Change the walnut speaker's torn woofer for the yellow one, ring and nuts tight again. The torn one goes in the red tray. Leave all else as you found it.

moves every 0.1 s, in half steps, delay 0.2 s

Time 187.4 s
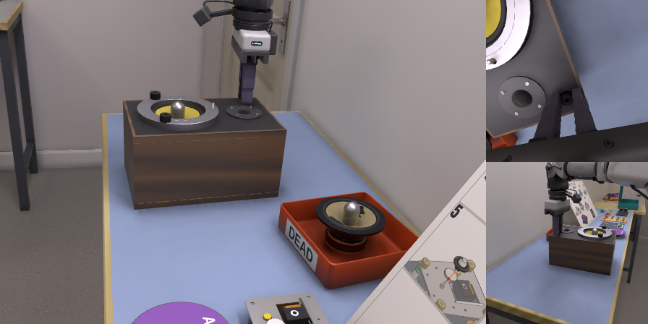C526 R508574469500600501480499598016e420518488

R489466487500422498500e492494501
R486472477500414500500e492492499
R480478470500410500500e492494499
R477484466498410500500e490502505
R475490466498410500500e488502505
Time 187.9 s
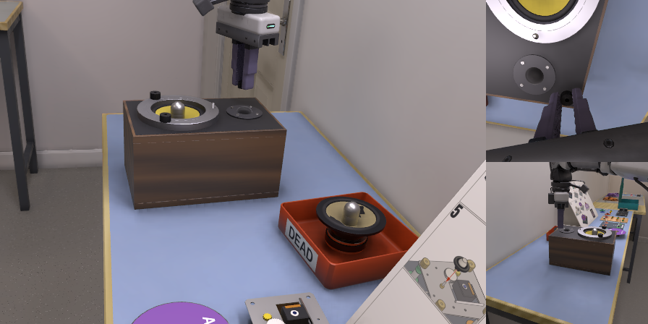C526 R506566465500600500424500565016e418516488

R475494466498410500500e488492501
R475496464500410500500e490500503
R475498464500410500500e490496501
R476502468498416500500
R480500470498426500500e490486497
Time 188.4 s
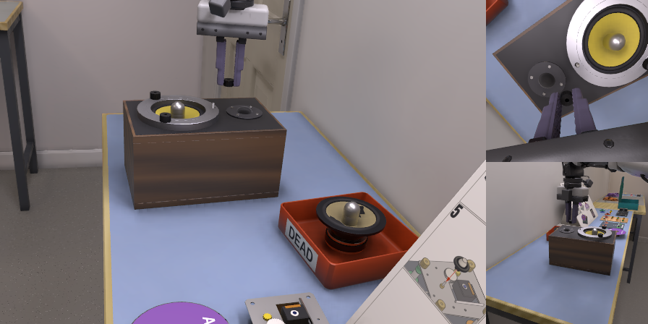C526 R499564455500600501401500485016e415516489

R486500477500448500500e500508504
R491500487500468500500e502512504
R496500496498484500500
hold
R500500500500500500500
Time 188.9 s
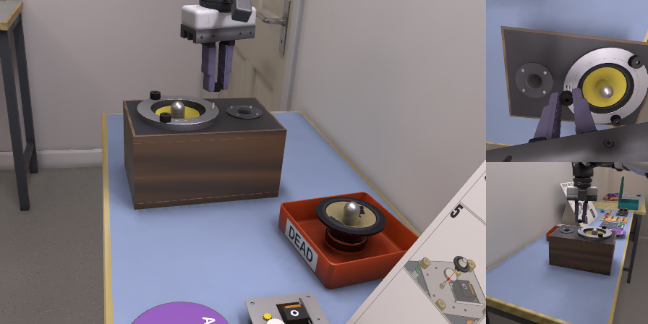C526 R495564450500600500421500439016e414515489

hold
hold
R498504500
R498510502
R498512502
R500512502
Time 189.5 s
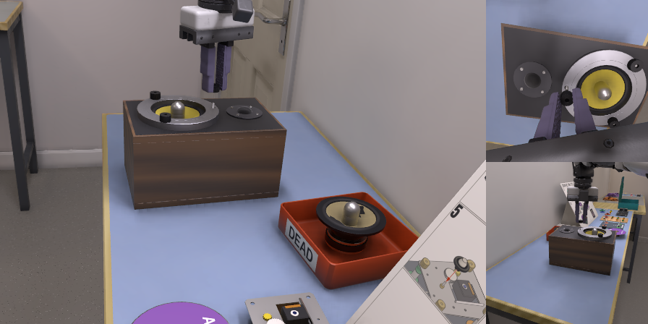C526 R494565450500600500421500438016e413516489

R500510500
R500510500
R500512500
R500512500
R500510500
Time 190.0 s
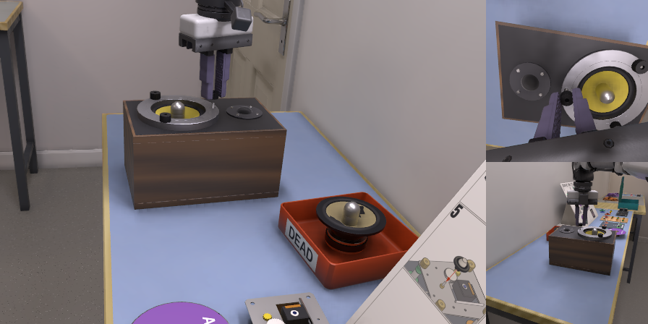C526 R494569450500600500421500438016e413517490

R500510500
R500512500
R500512500
hold
hold
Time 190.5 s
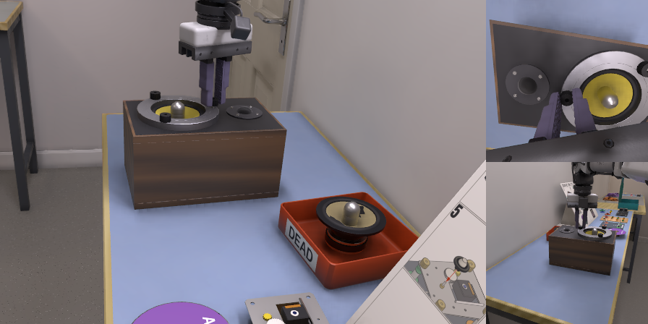C526 R494571450500600500421500438017e413518490

R498504500500550500500
R500504500502600500500
R500504500502618502500e511540511
R500504498500620502500
R500502498500620500500
